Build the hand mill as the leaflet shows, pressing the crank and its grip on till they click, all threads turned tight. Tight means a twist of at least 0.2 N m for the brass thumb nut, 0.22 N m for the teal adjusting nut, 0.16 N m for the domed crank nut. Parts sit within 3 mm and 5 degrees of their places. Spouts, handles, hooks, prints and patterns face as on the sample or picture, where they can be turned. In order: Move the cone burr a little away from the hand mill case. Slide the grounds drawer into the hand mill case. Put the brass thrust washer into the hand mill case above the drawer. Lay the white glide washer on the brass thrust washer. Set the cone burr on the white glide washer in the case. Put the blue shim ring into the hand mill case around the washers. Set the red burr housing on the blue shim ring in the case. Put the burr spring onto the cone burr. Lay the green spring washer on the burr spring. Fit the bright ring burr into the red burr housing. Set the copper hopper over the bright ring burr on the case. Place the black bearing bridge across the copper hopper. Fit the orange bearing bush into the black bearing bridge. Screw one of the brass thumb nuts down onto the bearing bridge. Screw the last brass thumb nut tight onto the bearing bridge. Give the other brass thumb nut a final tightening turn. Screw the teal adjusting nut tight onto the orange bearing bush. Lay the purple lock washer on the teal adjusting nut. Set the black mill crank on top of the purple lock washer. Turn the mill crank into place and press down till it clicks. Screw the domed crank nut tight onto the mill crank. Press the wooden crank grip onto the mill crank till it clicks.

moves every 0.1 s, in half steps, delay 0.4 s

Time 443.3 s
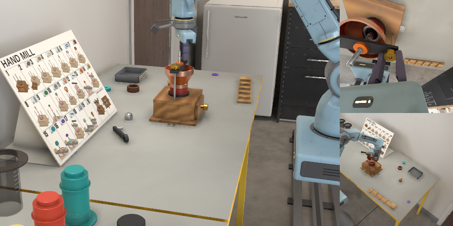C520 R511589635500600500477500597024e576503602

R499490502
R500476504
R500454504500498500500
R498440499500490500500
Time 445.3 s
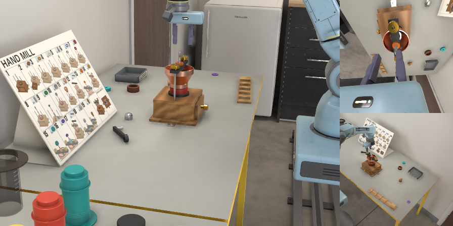C520 R505573611500600500400500506035e583498599

R488528484500458500500
R493518490500472500500
R497510497500488500500
R498504499500496500500
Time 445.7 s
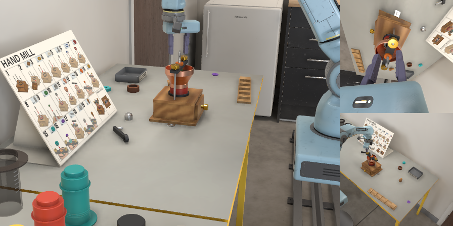C520 R502579604500600500407500464035e579500599

hold
R500498500
hold
hold
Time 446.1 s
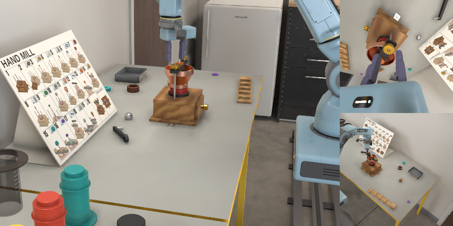C520 R501583602500600500415500448035e576502600

hold
R503514499
R503526499
R504528500
R505520502500500500484
R505512502
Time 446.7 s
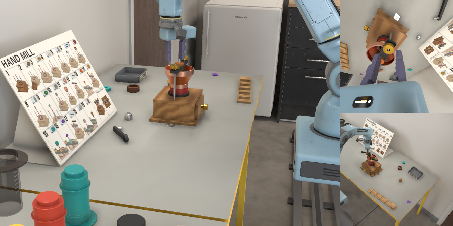C520 R501583602500600500415500447035e576502600

hold
hold
hold
R496500498500500500492
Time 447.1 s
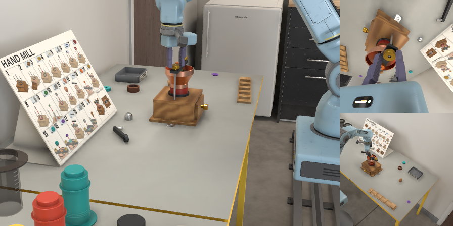C520 R502588602500600500415500447028e575503600

R496500498500504500500
R496500500500518500500
R497500503500536500500
R496500505500552500500
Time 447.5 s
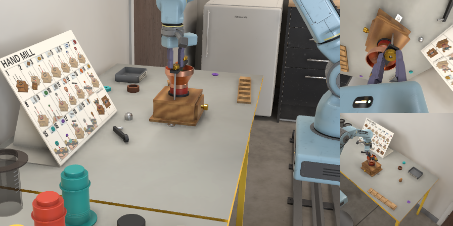C520 R502588602500600500415500447024e575503600

R496500505500564500500
R498500505500560500500
R498500505500550500500
R498500505500550500500
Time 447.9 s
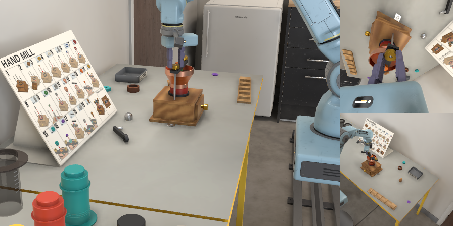C520 R502589603500600500407500463024e575503599

R499500506500552500500
R499500506500554500500
R501500507500554500500
R502500505502554501500
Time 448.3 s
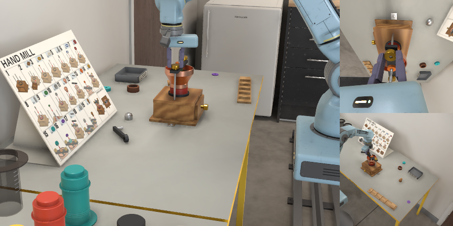C520 R502589604500600500400500502024e574503597

R502500505502550501500e502498496
R501500503500532500500
hold
R502500501500504500500
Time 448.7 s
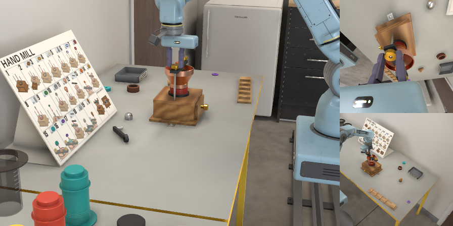C520 R502589605500600500408500539024e574503595

hold
R500500500500502500510
hold
hold
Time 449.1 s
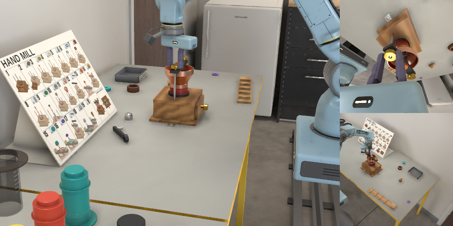C520 R502589606500600500417500555025e574503594

hold
R500498500
R499488502
R496474505500500500515
R492456508499502502500
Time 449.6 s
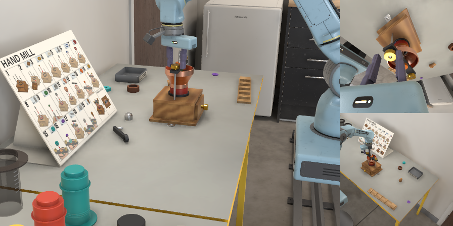C520 R502589606500600500417500556035e574503594

R486448516497506503500
R469466541493518506500
R450496570487528510500
R439520585485534513500
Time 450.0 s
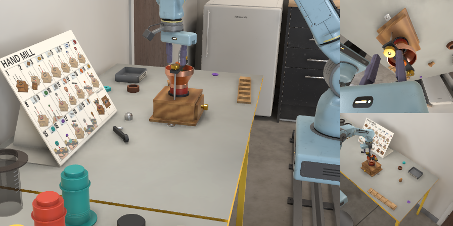C520 R501585606500600500417500556042e575502594

R437528588486534516500
R434536587486536518500
R435540589487536519500
R437542588489536519500
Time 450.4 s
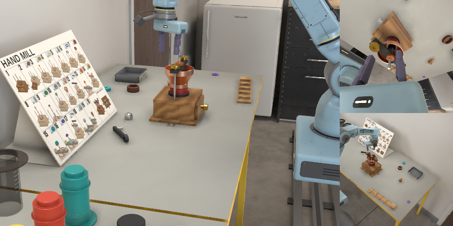C520 R493580617494600494427500568050e572504599

R435544587491536520500
R435546587491536520500
R436548586492536523500
R437550588494536524500
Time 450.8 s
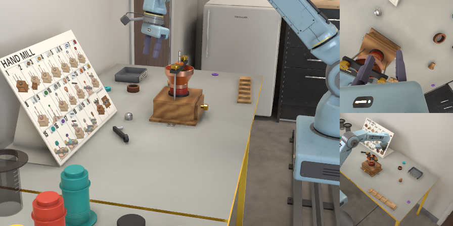C520 R479587636480597487447500585050e563514610

R437552588497536523500
R439554585497536523500
R440556583498536523500
R442560584501536522500
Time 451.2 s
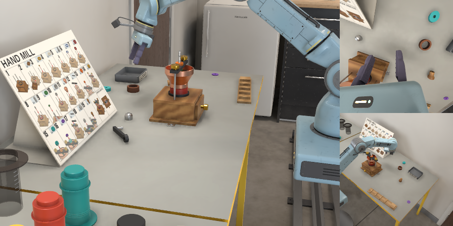C520 R465597654462592489472500596050e554527621

R447560577502536521500
R454558565502532521500
R462552551504526517500
R474538534503518512500
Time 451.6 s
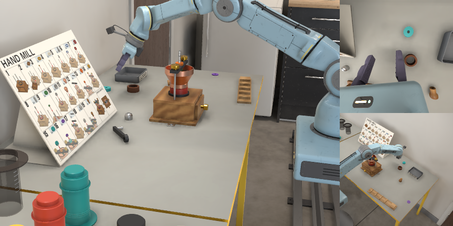C520 R452608673446584499499500600050e547544630

R485524520503510508500
R493512510
hold
hold
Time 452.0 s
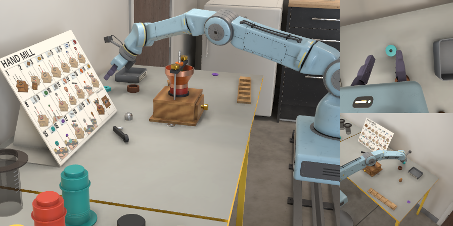C520 R443619686438577513521500598050e542563635

hold
hold
R497510497
R497520492
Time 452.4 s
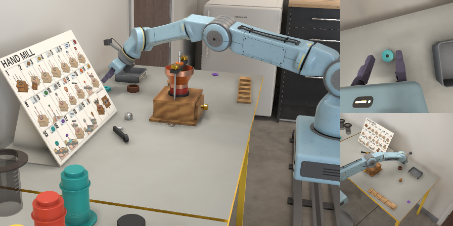C520 R442622688436575515523500597050e541568636

R496530489
R494532489
R496532489
R499522493500502500460
R499510497500502500460
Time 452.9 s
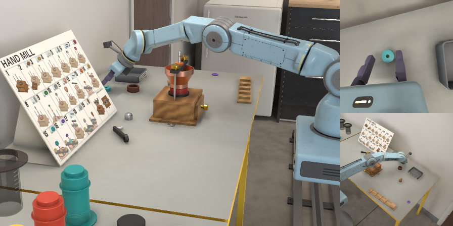C520 R441625687436575515523500597050e541569636

R499504497500500500460
R500500500500500500460
R502498501500500500468
hold
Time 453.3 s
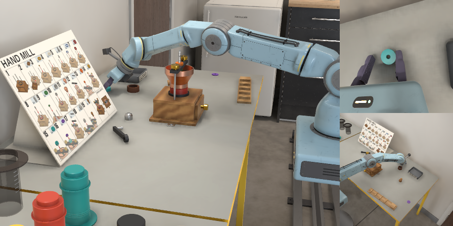C520 R441630685436575516524500597048e540572635

R500498500
R501486498500498500500
R505472493500494500500
R520464480500482500500
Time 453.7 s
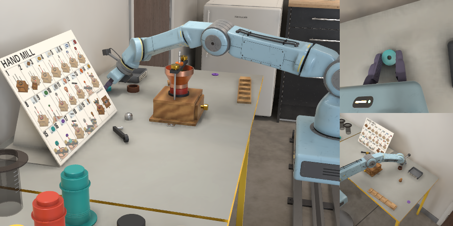C520 R441630685436576516524500597031e540572635

R535460465500470500500
R548452449498456499500e555406535
R559446436498446499500e564410543
R565440432498440499500e565418535
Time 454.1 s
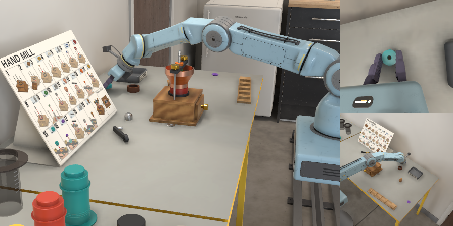C520 R442626684436575514520500598030e541569635

R564438430498438499500
R565442432498438499500
R566442433498440499500
R568440434498440499500
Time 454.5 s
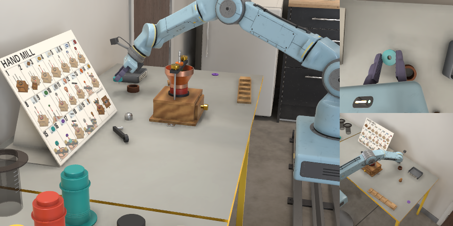C520 R453616672435575491486499599030e551549641

R568440434498438499500
R568442434499440497500
R568440434499440497500
R570438435498438499500
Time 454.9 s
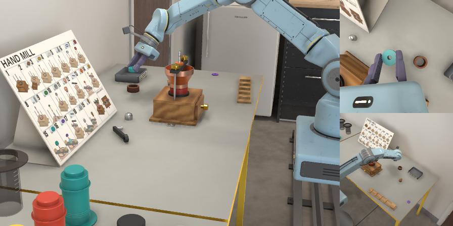C520 R467603657445575464444499583030e563536645

R571442437498438499500
R569444437499440497500
R567446438499442497500
R558454447499450497500
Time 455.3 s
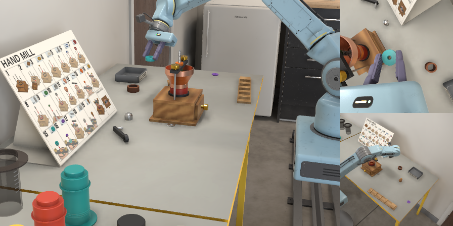C520 R482589642466575443413499550030e570527644

R550466456500460500500e514482493
R535478470500470500500
R521488481499480497500
R508496491
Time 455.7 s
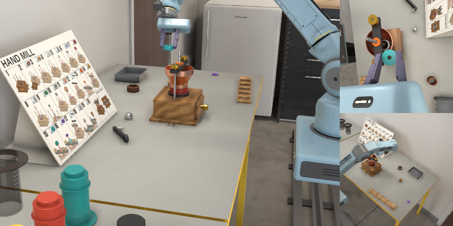C520 R497578629494575434400499509030e575520640

R503498497500498500500
hold
R498500499
hold
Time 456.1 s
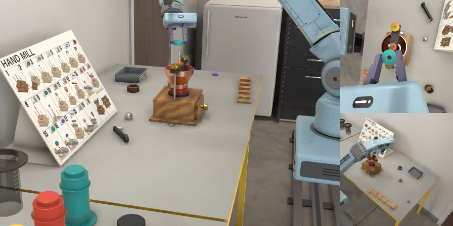C520 R503574623507575434401500489030e577517639

hold
hold
R502502490
R503506479
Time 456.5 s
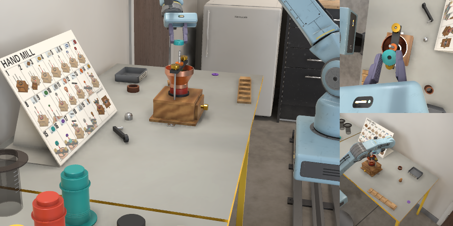C520 R503573623507575434401500489030e577517639

R503506473
R504508471
R503512479
R502516490
R501518498
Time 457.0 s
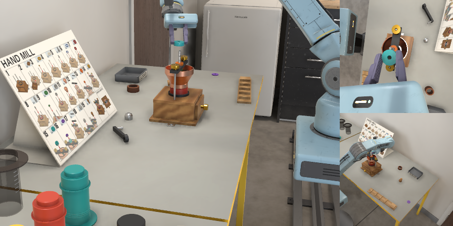C520 R504574621507575434401500489030e577516638

R500516500
hold
hold
hold
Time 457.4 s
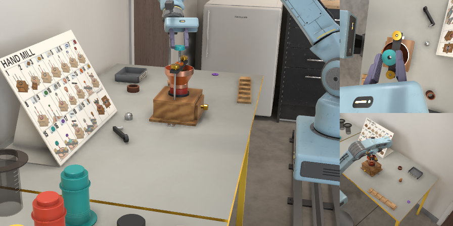C520 R504577616507575434401500489030e577515636

hold
R500512500
R500524500
R500528500
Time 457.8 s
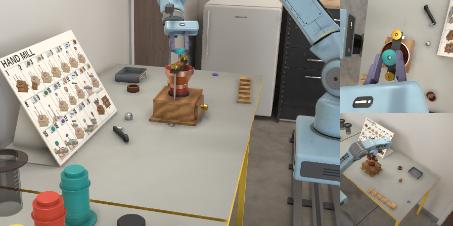C520 R504579616507575434401500489030e577516637

R502526501
R500522500
R500514500500502500500
R499506502500512500500
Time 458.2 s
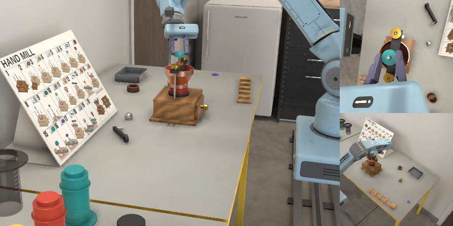C520 R504582616507575434401500489030e576516637

R498506504500526500500
R498506505502538501500
R499506508502546501500
R499506508502550501500
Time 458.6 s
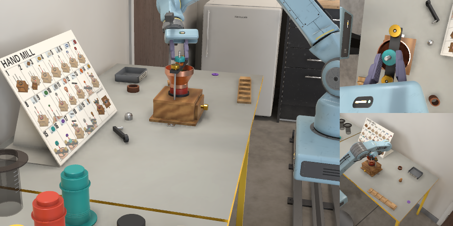C520 R504585616506575434400500491030e576517638

R499506508503548499500
R499506506501540498500e528476486
R499506506501532498500
R500506504501518498500
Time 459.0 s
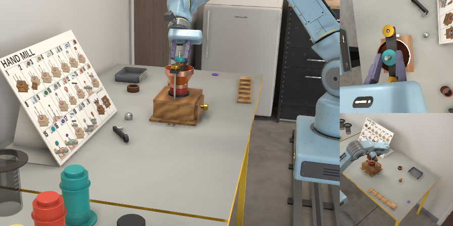C520 R504585617486575435402500520030e581512636

hold
hold
R500502500502502501500
R500500500502502501516
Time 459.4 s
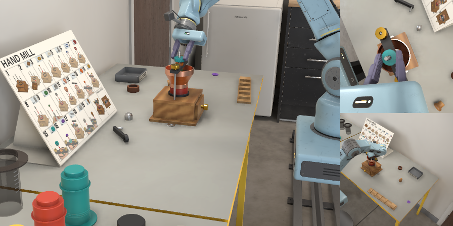C520 R504585618470575441411500546030e587507632

hold
hold
hold
R500500500501498498500
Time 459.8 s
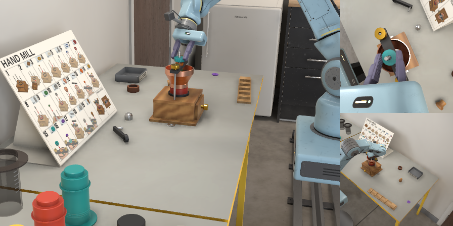C520 R504585618468575442412500547031e588506631

R498498499501486498500
R495498498505472498500
R492498494510454498500
R491496490512438497500
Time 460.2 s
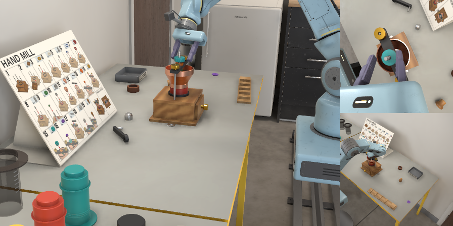C520 R504585619468575442412499547046e588506631

R494500489512430497500
R500502485513426499500
R505502485514424502500
R508500486515424505500
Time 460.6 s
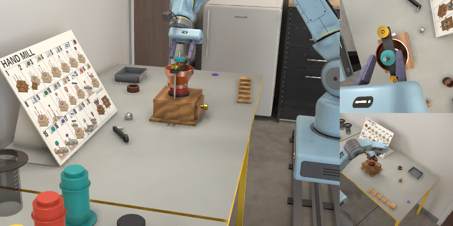C520 R503585618485579440403499523046e583509632

R510502487515426506500
R512502488512426507500e477510483
R513502490511424509500e486504483
R514500493510424511500e494496480
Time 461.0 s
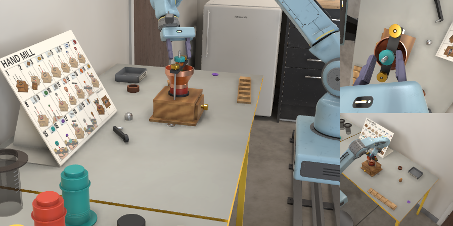C520 R503585615517585450405499468046e573516633

R516500494510426513500
R515500496507426514500
R515502500505426513500
R514502502503426514500
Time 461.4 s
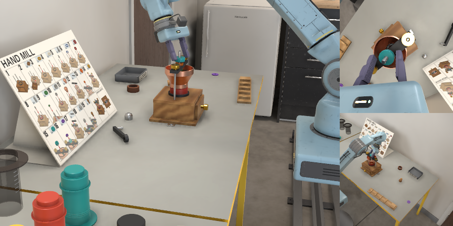C520 R506585613533590472437499422046e567518629

R514500504500424515500
R515500506498426514500e533478506
R512502507495426515500e534480513
R509502508494426515500e536482513
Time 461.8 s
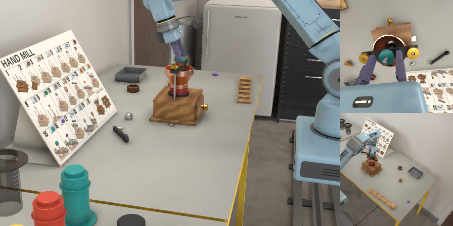C520 R509585612533594496488499401046e569515625

R508500508492426514500e537484516
R507500510491426511500e536488522
R507502510489426510500e534494526
R507502510487428510500e532498532
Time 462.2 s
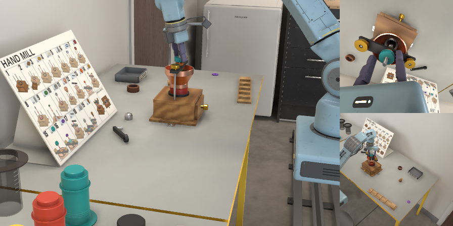C520 R511586614520598509544499410046e576510625

R504500511486426507500e530504537
R503500512487426505500e524510541
R501502513488426503500e517516540
R501500513490426502500e510518537
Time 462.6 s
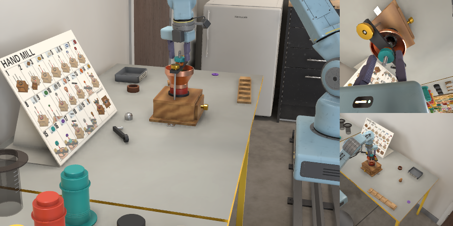C520 R513586616506599509585499448046e583508629

R499500513494424499500e503520532
R496500514498424499500e500518526
R494502515500424500500e497518523
R492500514499424502500e497518521
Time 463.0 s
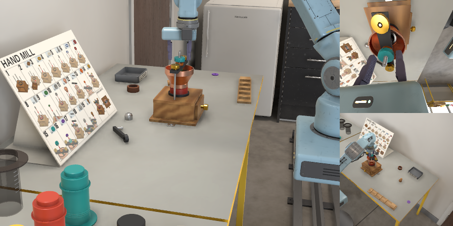C520 R513586618500600501600500501046e588510638

R491500511500428500500e494518519
R490500509500432500500
R493502506498446499500
R496500505500464500500
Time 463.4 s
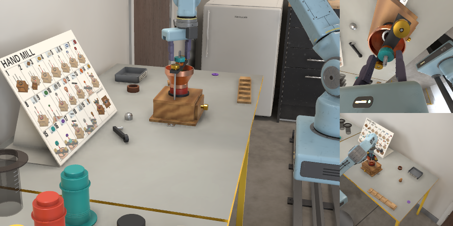C520 R513586621500600500584500555046e588514644

R497500501500482500500
R498500499
hold
hold
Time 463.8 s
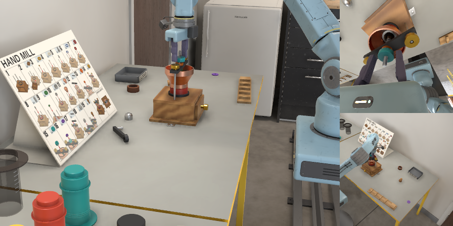C520 R511586623500600500551500586046e587517647

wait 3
R497502497
R496504494500500500480
hold
R498500499
